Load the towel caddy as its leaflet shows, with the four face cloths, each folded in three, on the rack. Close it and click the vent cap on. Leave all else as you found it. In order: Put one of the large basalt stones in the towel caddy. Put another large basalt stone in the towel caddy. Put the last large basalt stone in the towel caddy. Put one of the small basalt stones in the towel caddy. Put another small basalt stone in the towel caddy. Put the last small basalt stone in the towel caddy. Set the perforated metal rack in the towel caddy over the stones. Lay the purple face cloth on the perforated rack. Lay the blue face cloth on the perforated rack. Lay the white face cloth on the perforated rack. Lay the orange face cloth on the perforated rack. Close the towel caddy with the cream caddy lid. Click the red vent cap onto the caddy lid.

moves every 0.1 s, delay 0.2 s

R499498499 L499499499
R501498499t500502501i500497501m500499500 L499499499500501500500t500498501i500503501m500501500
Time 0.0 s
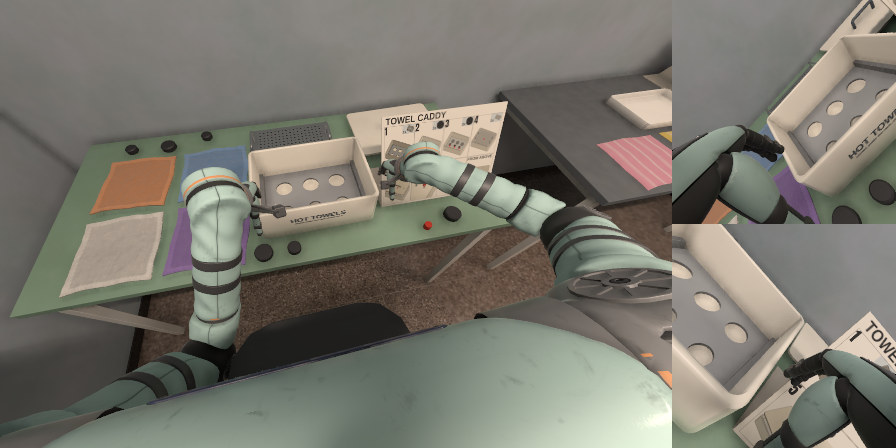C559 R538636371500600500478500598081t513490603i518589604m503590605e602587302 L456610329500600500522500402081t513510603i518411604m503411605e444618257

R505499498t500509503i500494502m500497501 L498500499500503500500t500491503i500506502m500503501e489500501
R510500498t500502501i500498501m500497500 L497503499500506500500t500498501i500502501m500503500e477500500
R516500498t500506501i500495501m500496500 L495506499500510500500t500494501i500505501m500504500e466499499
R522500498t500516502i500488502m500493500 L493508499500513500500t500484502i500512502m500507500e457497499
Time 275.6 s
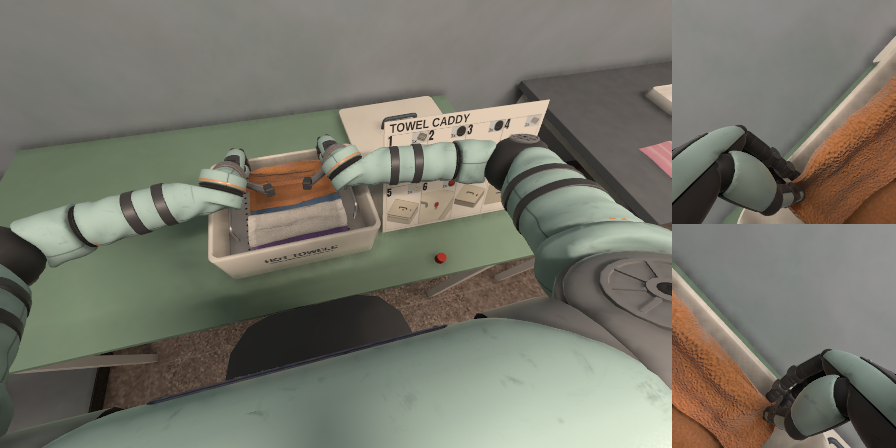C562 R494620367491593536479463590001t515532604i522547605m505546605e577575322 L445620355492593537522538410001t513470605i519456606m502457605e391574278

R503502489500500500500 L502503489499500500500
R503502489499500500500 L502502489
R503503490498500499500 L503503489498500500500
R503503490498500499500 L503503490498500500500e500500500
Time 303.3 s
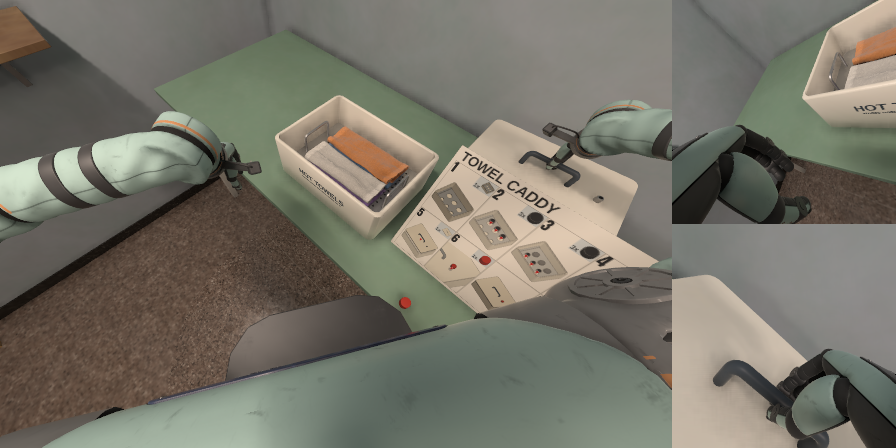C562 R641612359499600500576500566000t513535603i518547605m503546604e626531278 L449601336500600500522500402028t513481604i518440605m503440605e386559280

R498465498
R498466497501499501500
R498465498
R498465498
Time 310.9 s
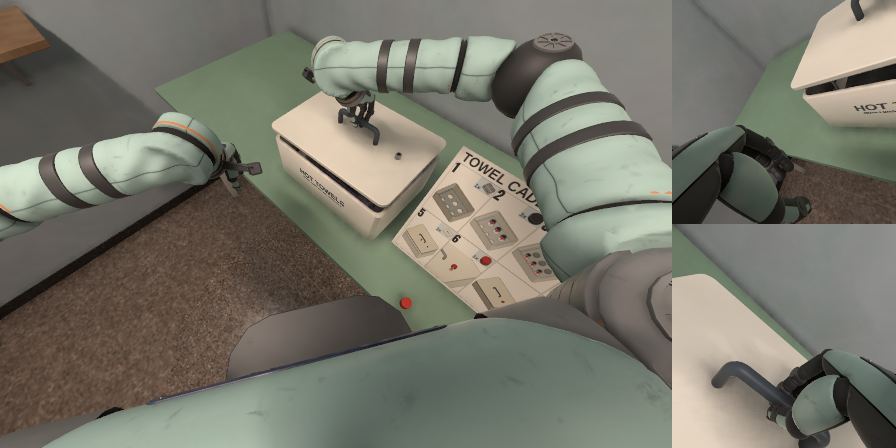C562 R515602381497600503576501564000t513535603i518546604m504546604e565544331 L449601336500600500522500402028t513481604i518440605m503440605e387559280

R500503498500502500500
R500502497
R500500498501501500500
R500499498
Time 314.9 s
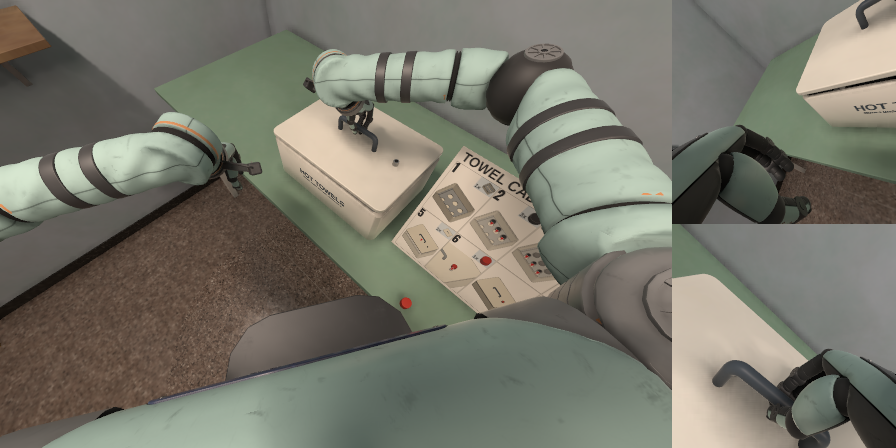C562 R515607380496600502576501565000t513535603i518546604m504546604e565547331 L449601336500600500522500402028t513481604i518440605m503440605e387559280

hold
R500497499
hold
R500498498
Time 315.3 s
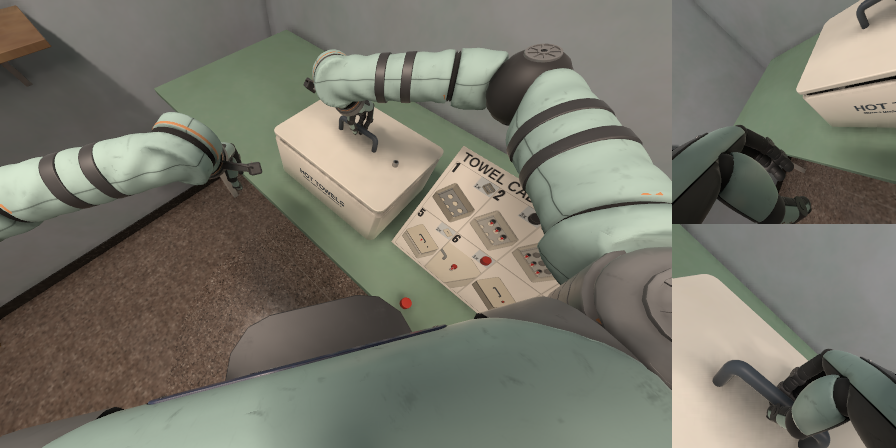C562 R515607380496600502577501564000t513535603i518546604m504546604e564547331 L449601336500600500522500402028t513481604i518440605m503440605e387559280

R500498498
R500498498
R500498498
R501498499
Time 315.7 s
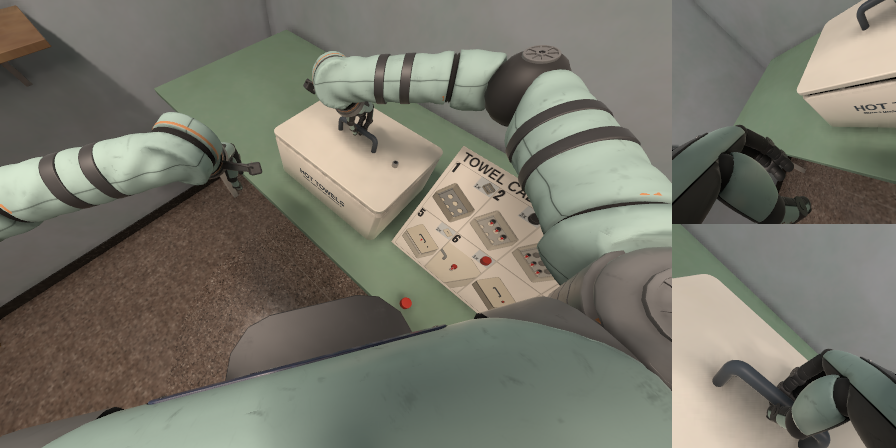C562 R515607380496600502577501564000t513535603i518546604m504546604e564547331 L449601336500600500522500402028t513481604i518440605m503440605e387559280

R501498499
R500498498
R500498498
hold
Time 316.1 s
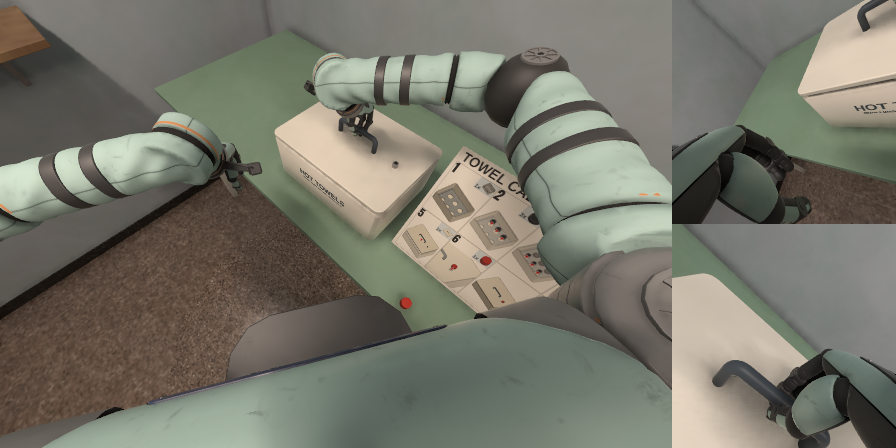C562 R515608380496600502577501564000t513535603i518546604m504546604e564548331 L449601336500600500522500402028t513481604i518440605m503440605e387559280

R500498499
hold
R501498498
R501498498
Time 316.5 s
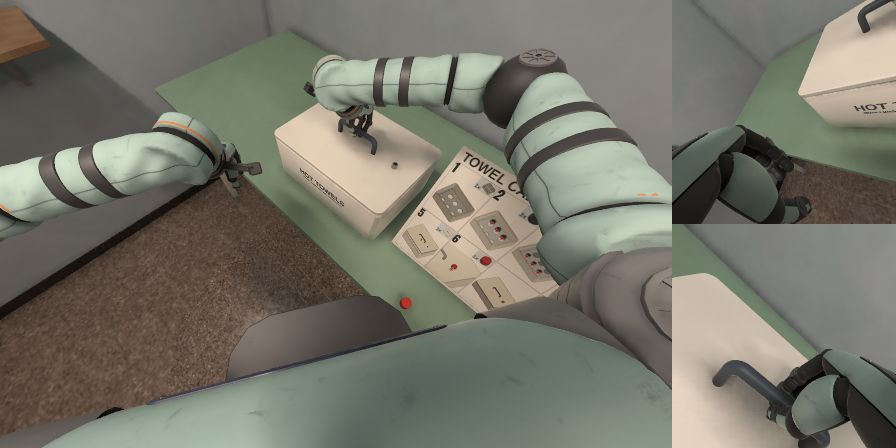C562 R515609380496600502577501564000t513535603i518546604m504546604e564548331 L449601336500600500522500402028t513481604i518440605m503440605e387559280

R501498499
R500498499
R500498498
R500498498
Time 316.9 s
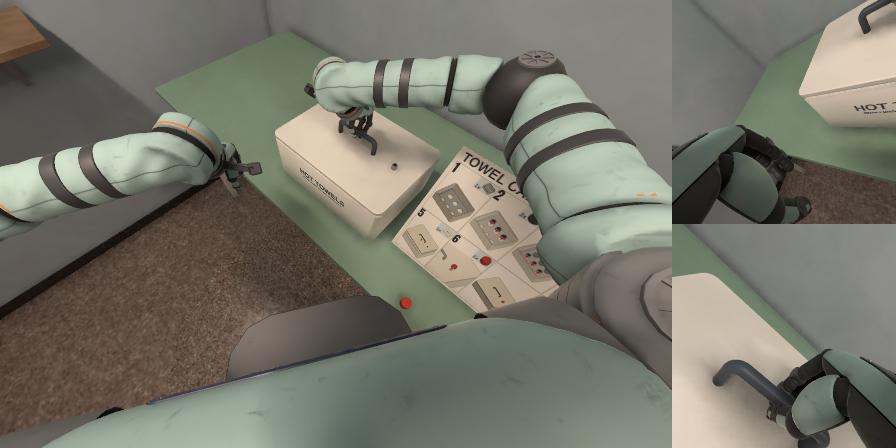C562 R515610380496600502577501564000t513535603i518546604m504546604e564548331 L449601336500600500522500402028t513481604i518440605m503440605e387559280

R501499498
hold
R501499499
hold
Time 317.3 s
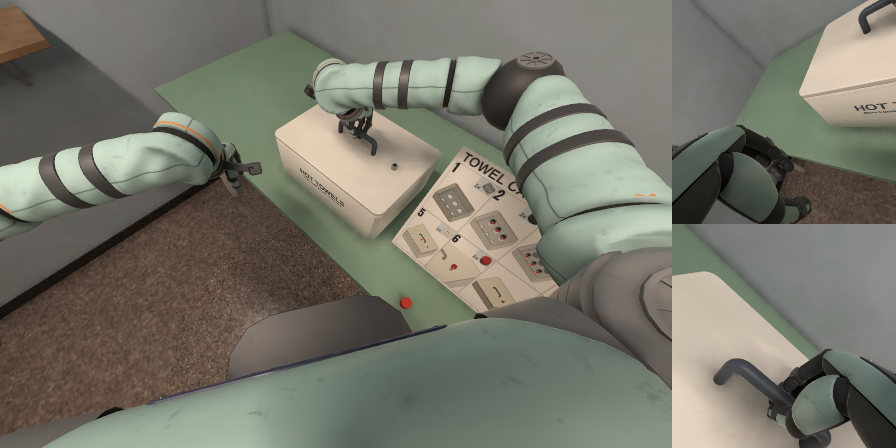C562 R515610380496600503577501564000t513537602i518545603m504544603e564549331 L449601336500600500522500402028t513481604i518440605m503440605e387559280

R500499498
R500499498t504522489m500497499
R500500499
R501500499
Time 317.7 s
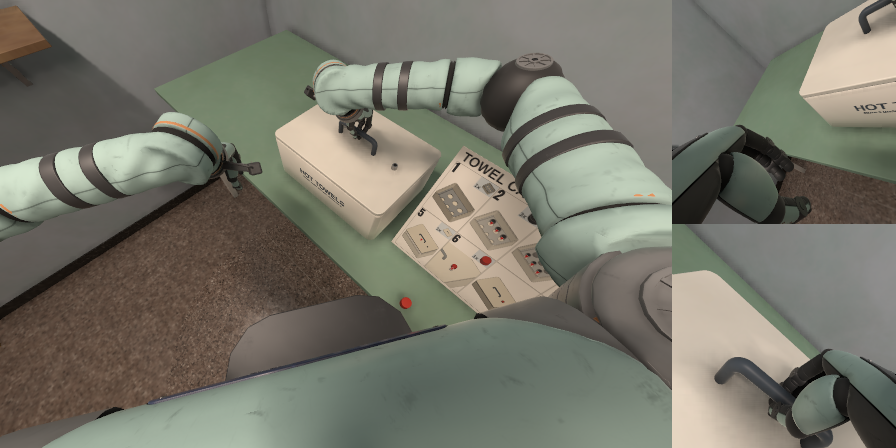C562 R515611380496600503577501564000t513538602i517544603m504543602e564549331 L449601336500600500522500402028t513481604i518440605m503440605e387559280

R501500499t504524486i499482490m500496497
R500496499i499482491
R500496499m500496498
Rt504522487i499481490
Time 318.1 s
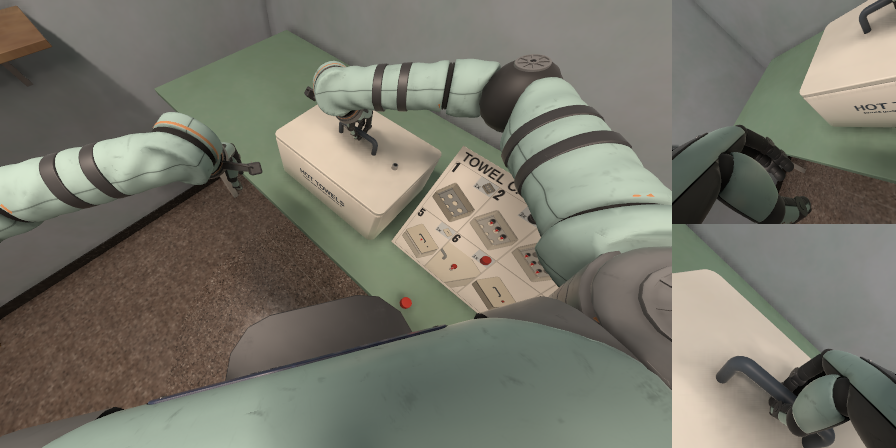C562 R515611380496600502577501564000t512539602i517544603m504542602e564549331 L449601336500600500522500402028t513481604i518440605m503440605e387559281

hold
Rt504523487m501496498
hold
R501498498t502512494i499490496m500498499
Rt500500499i500499500m499500500
Rt500499500i500501500m499501500
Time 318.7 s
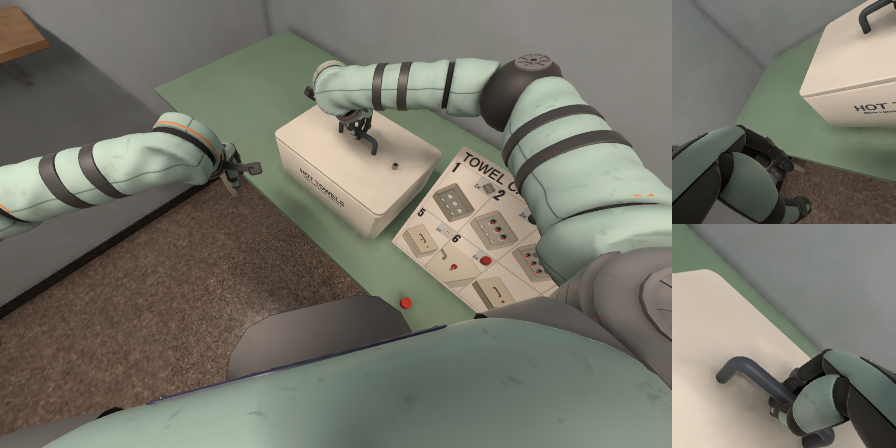C562 R515611380496600503577501564000t512539602i517545604m504542602e564549331 L449601336500600500522500402028t513481604i518440605m503440605e387559280

Rt500499500i500501500m500502500
Rt500499500i500502500m500503500
Rt500498500i500502500m500503500
Rt500489501i500509500m500510501
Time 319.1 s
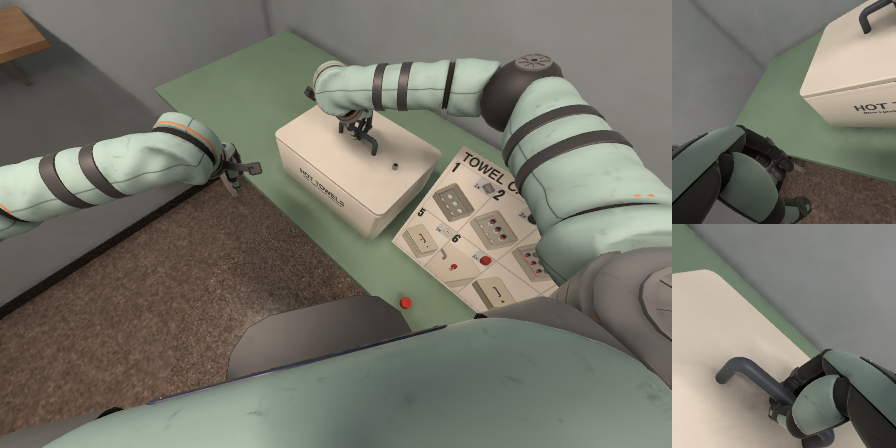C562 R515611380496600503577501564000t512537602i517547604m503544602e564549331 L449601336500600500522500402028t513481604i518440605m503440605e387559281

Rt500482502i500515501m500515502
Rt500482502m500515502
Rm500511502
Rt501493501i500504500
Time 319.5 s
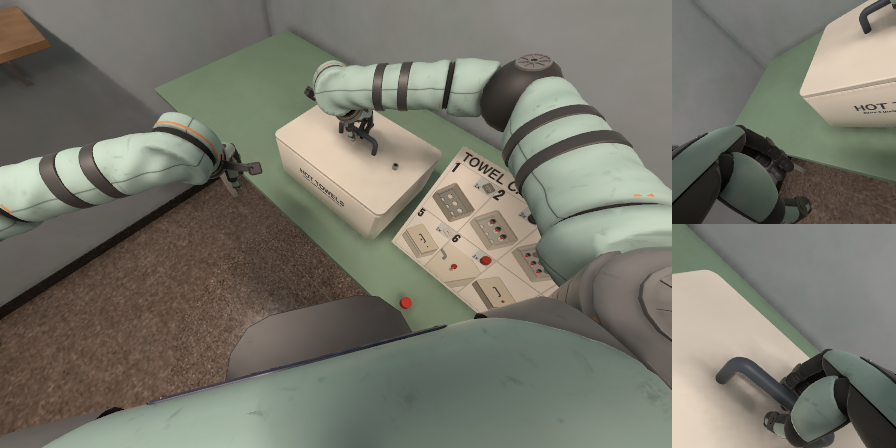C562 R515611380496600503577501564024t512522604i517560605m503558604e564549331 L449601336500600500522500402028t513481604i518440605m503440605e387559281

hold
hold
Rt500499500
hold
hold
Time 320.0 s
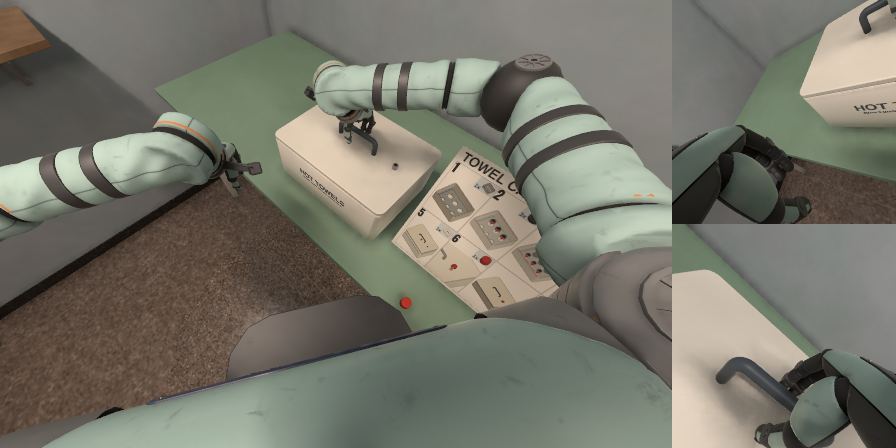C562 R515611380496600502577501564036t513515605i517564605m503563605e564549331 L449601336500600500522500402028t513481604i518440605m503440605e387559281

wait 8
R500501499
R500504499
R501505499
R501505499
hold
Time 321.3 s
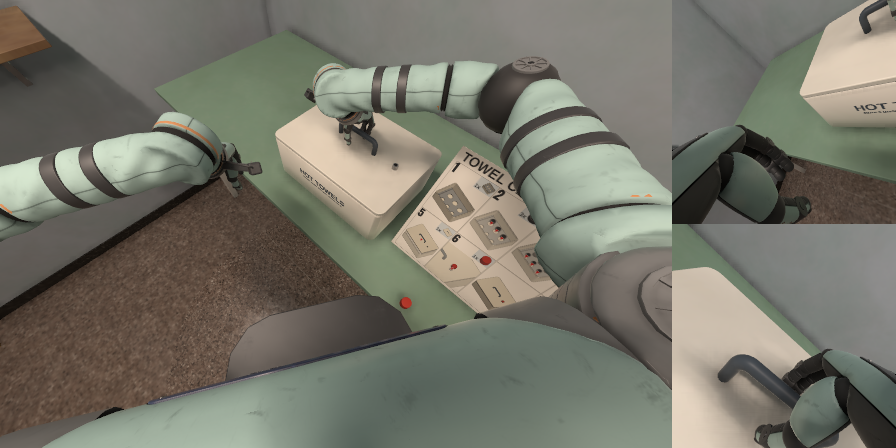C562 R515613380496600502577501564036t513515605i517564605m503563605e564551331 L449601336500600500522500402028t513481604i518440605m503440605e387559281

hold
hold
R500500499
R500503499
R500505499
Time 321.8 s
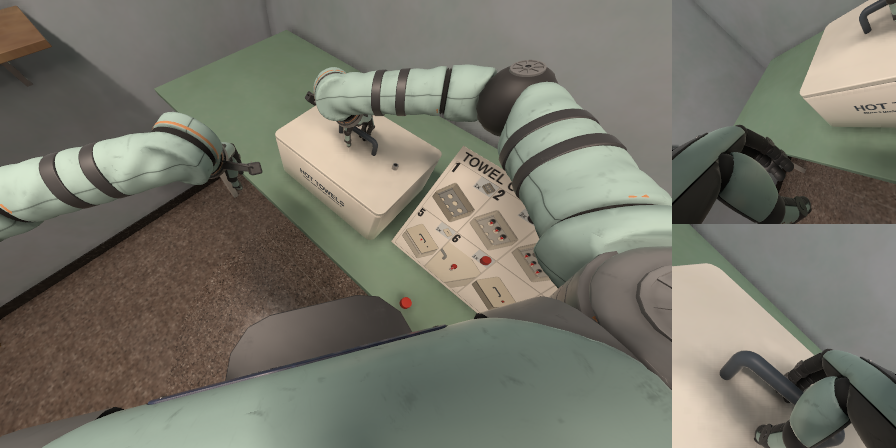C562 R515614381496600503577501564036t513515605i517564605m503563605e563551331 L449601336500600500522500402028t513481604i518440605m503440605e387559281

R500507499
R500509499i501500500m501501501
R500510499
R500511499m501501501
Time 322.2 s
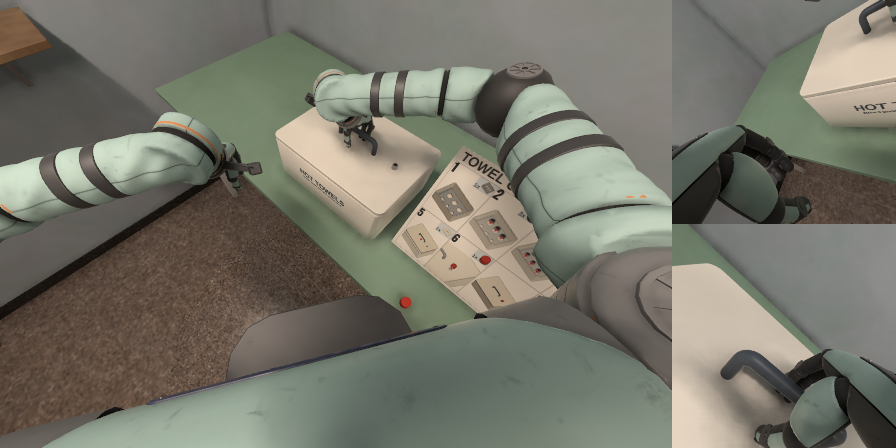C562 R515615382497600503577500564036t513515604i517564605m503563604e563552332 L449601336500600500522500402028t513481604i518440605m503440605e387559282

R500512499
hold
Rm500501502
hold
hold
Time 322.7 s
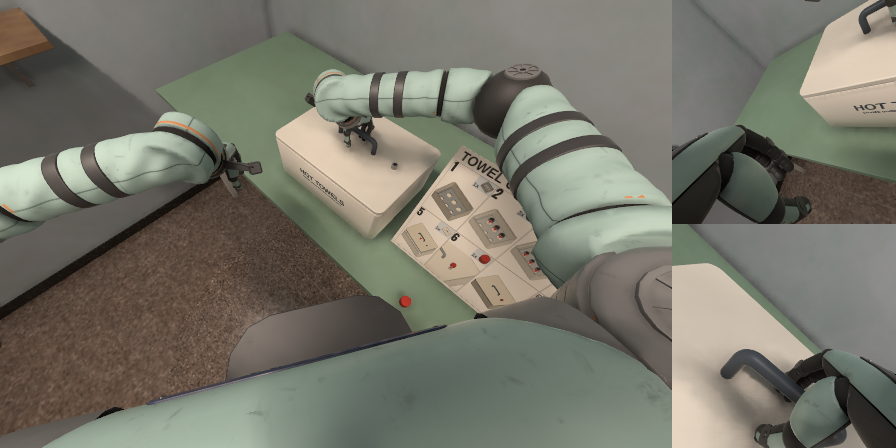C561 R515615382497600504577500564036t513515604i518564605m503563605e563552332 L449601337500600500522500402028t513481604i518440605m503440605e387560282

R500513499
R500512499i500499501m501502503
Rt499499501
hold
hold
Rt499499500
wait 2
R500509499t499494500i500504499m501508502 L499499501
R500504499t499493500i500505499m501509502 L498499499
R500495499m501509502 L496499497
R501484500t499494500m501510502 L493498494500501500500
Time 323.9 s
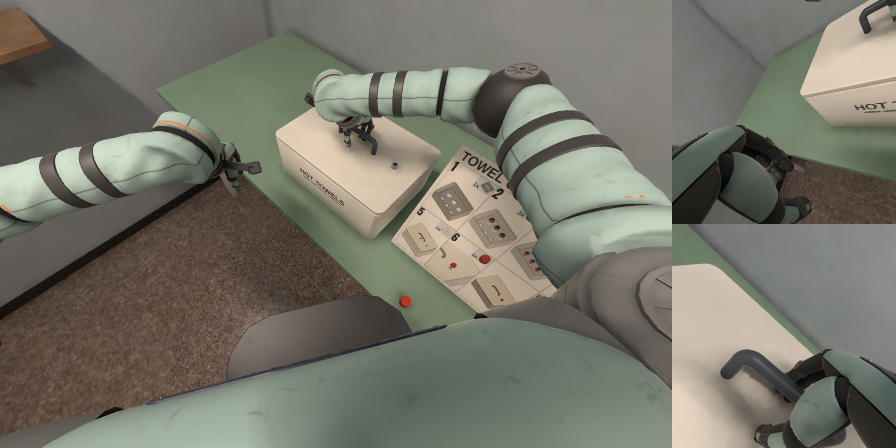C562 R515614381497600503577500564039t512513605i518566605m503564605e563552332 L449601336500600500522500402028t513481604i518440605m503440605e386559281

R501472499t501500500m500504500 L491497491
R501466496500499501500t501502500m499497499 L490497489500501500500
R502467492500495500500i500499501 L490497489
R502472488500491500500i500499500 L490498491500501500500
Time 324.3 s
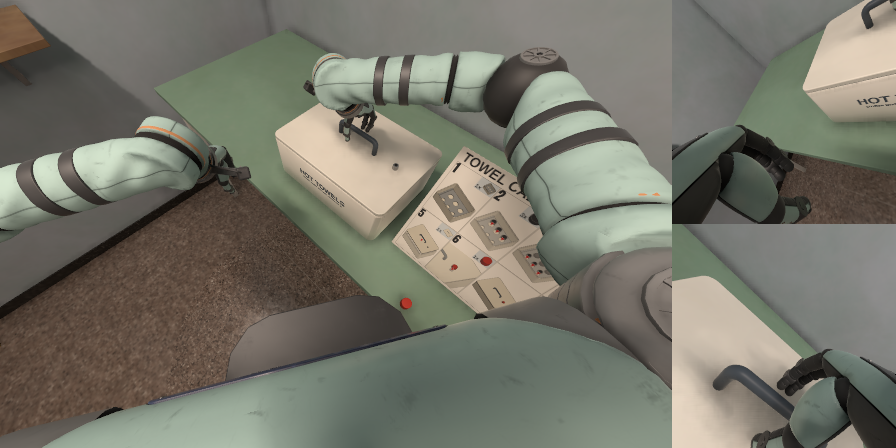C562 R515604380496600502576501565048t512509605i518568605m504572606e565545331 L445601332500600500521500402028t513481604i518440605m503440605e382558275

R503482484499488500500m500498499 L490499492
R503491482498485500500 L490498492
R503497480498484500500 L490498492500501500500
R504501479498484500500 L490498491
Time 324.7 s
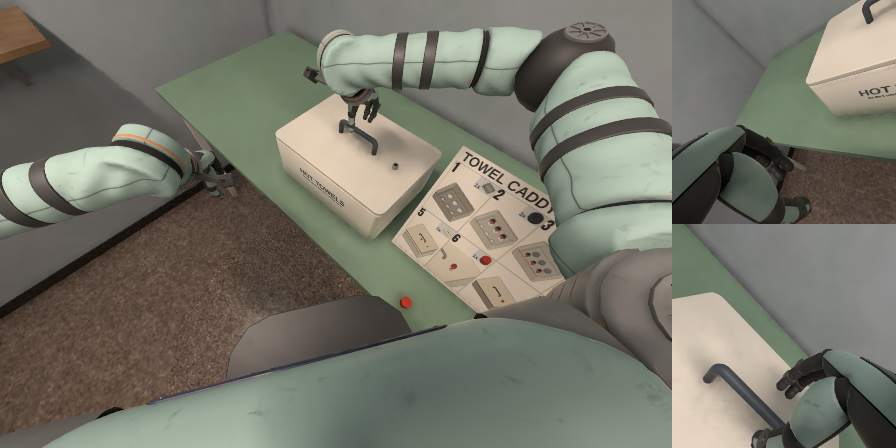C562 R516596374496600501563502578044t513511605i518567605m503568605e573540330 L440600329500600500520500402028t513481604i518440605m503440605e378557270

R503502480499484500500 L489498491500501501500
R503501480499484500500 L490498491
R503501480498484499500 L490498491500501500500
R503502480498484499500 L489498491
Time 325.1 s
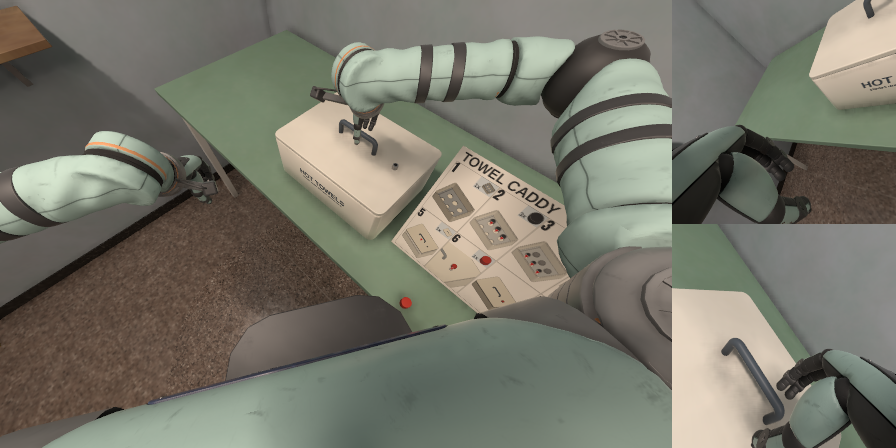C562 R517597365496600499542503591044t513511605i518567605m503568605e582542327 L435600326500600500518500402028t513481604i518440605m503440605e374555265

R503501480498484500500 L489498491
R503501480498484500500 L490498491500501500500
R503501480499484500500 L490498491
R503502480499484500500 L490498491
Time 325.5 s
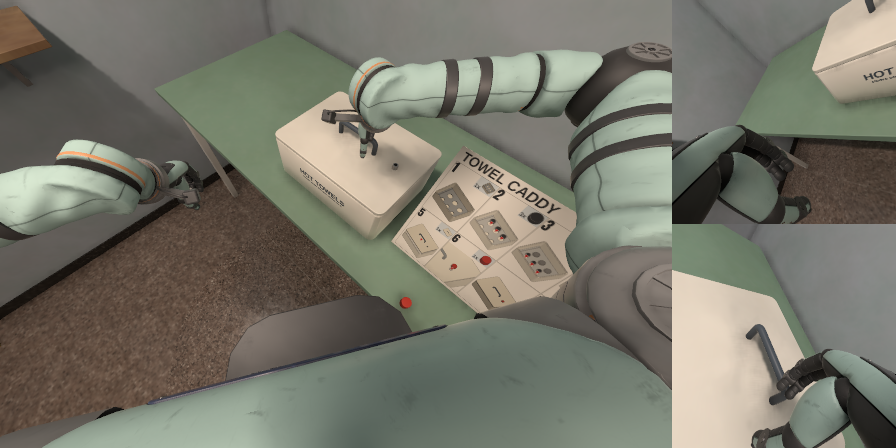C562 R519598357498600495518505598044t513511605i518567605m503568605e589543324 L430599322500600500517500401028t513481604i518440605m503440605e371553258

R503502480498484500500 L490498492500501500500
R503501480498484500500 L489498492
R503501480498484500500 L489498491500501500500
R503501481498484500500 L490497491
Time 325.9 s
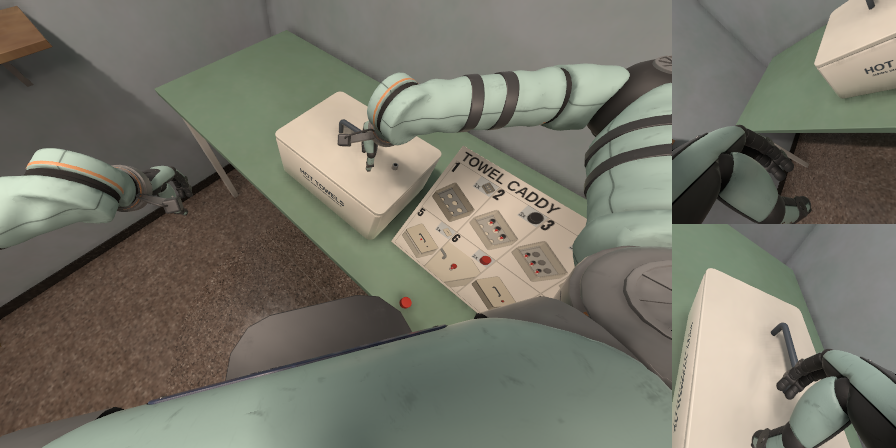C562 R520599348500600493492507599044t513511605i518567605m503568605e596545320 L425599319500600500515500401028t513481604i518440605m503440605e368550251

R503501482499485500500 L491498492
R503501485499488500500 L492498493499501500500
R502500489499492500500 L494498495
R501500493499495500500 L496499497
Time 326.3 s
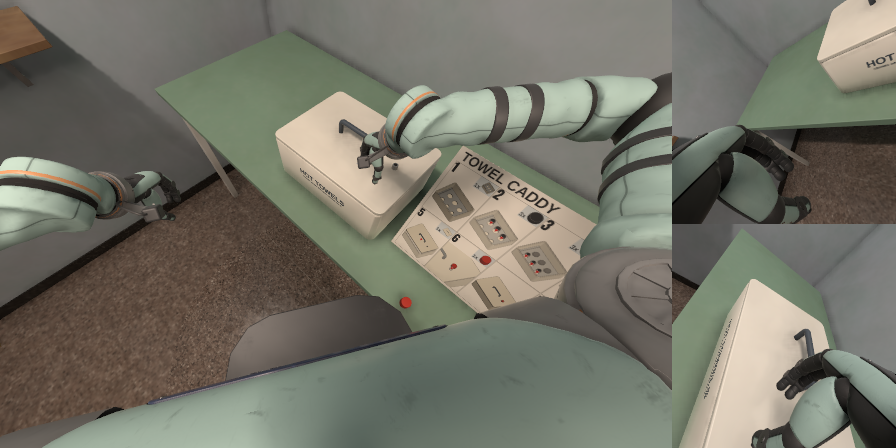C562 R521600341502600492471508595044t513511605i518567605m503568605e602545316 L421599316500600500514500401028t513481604i518440605m503440605e366546245

hold
hold
hold
L501498499
hold
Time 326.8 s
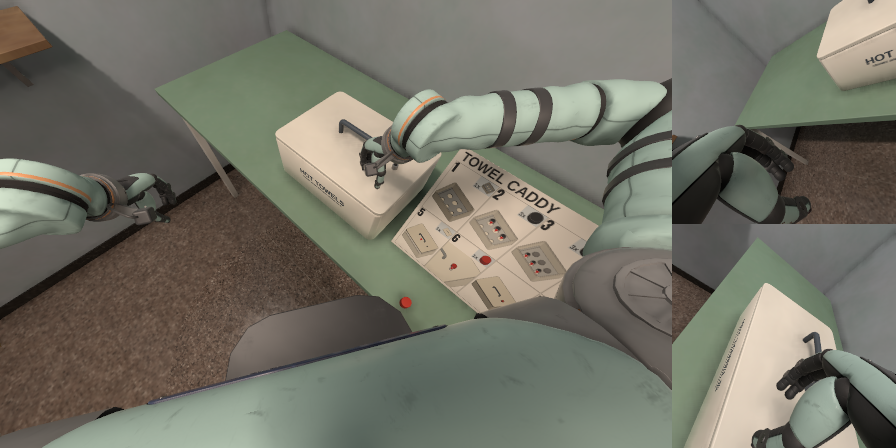C562 R521601339502600491466509594044t513511605i518567605m503568605e603545316 L420599315500600499514499401028t513481604i518440605m503440605e366546243

R501499499
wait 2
R500499499
B501502495
B502506485
B502511475
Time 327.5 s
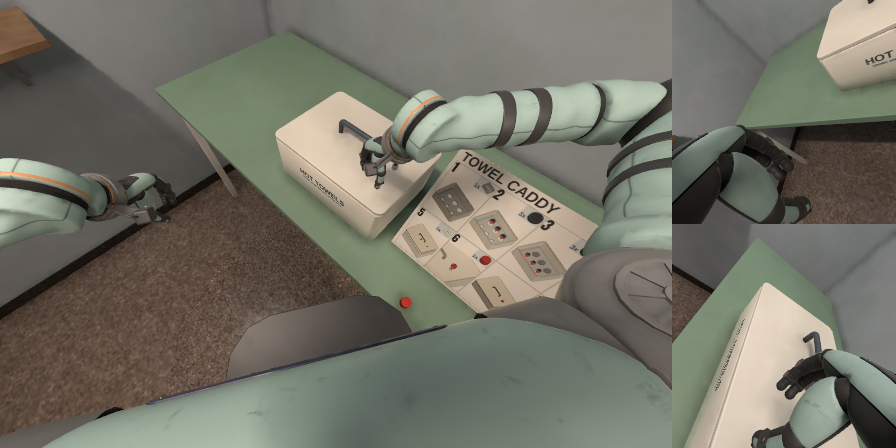C562 R521601339502600491466509594044t513511605i518567605m503568605e602545316 L420599315500600499514499401028t513481604i518440605m503440605e366546244

B503515466
B505518456
B507522448
B508525441
